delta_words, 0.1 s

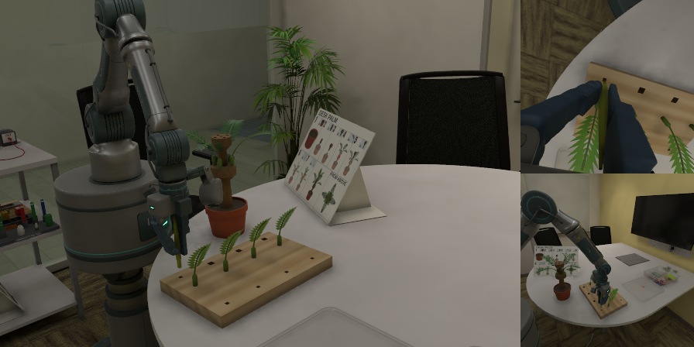R -219 552 1147, 0 100 0, 73 0 69, 10. Base. Camera 652, -2 31 95, 100 5 0

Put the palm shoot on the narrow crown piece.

R right 2 up 49 away 5 ccw 4 close 10 B500500500
